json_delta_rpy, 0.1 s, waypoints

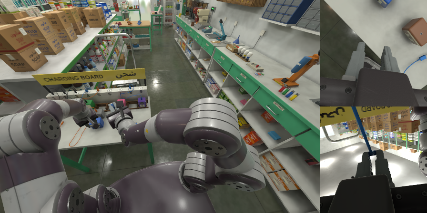R 421 100 395, 93 35 -15, -35 94 0, 11. L 478 274 233, 28 15 -95, 46 -89 -1, 31. Base. Camera 17 -22 786, 64 -19 -74, -29 -96 0

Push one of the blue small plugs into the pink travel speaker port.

{"right": {"position": {"x": -3.4, "y": -8.5, "z": -4.5}, "rotation": {"roll": 1.3, "pitch": 2.3, "yaw": -2.5}, "grip": 0.00}, "left": {"position": {"x": 0.6, "y": 0.1, "z": -0.1}, "rotation": {"roll": -0.1, "pitch": 0.0, "yaw": -0.6}}, "base": {"forward": -0.6, "left": -0.7, "turn_left": 0.0}}
